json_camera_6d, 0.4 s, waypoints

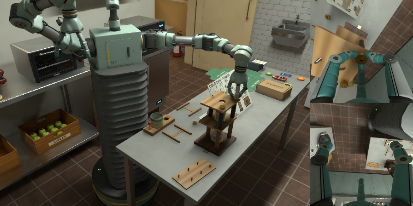R -353 -232 1175, 1 86 51, 92 -20 33, 142, tips 0 -82 147, 71 41 147, -71 41 147. L 442 -38 1435, 0 86 51, 96 -14 22, 23, tips 0 19 146, 16 -9 146, -18 -10 145. Base. Camera 1001, -1 -86 -51
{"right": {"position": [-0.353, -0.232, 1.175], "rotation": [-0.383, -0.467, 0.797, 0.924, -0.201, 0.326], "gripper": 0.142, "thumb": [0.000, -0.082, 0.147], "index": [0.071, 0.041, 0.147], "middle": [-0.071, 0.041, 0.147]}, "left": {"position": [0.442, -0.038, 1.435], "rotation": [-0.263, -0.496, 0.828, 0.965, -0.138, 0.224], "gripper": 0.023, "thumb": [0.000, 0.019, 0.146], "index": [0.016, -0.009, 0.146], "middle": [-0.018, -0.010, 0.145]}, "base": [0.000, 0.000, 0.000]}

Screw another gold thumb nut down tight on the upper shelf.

{"right": {"position": [-0.352, -0.231, 1.174], "rotation": [-0.384, -0.466, 0.797, 0.923, -0.202, 0.326], "gripper": 0.142, "thumb": [0.000, -0.082, 0.147], "index": [0.071, 0.041, 0.147], "middle": [-0.071, 0.041, 0.147]}, "left": {"position": [0.444, -0.037, 1.434], "rotation": [0.701, -0.377, 0.605, 0.713, 0.351, -0.608], "gripper": 0.008, "thumb": [0.001, -0.003, 0.134], "index": [-0.011, 0.008, 0.127], "middle": [0.008, 0.006, 0.128]}, "base": [0.000, 0.000, 0.000]}
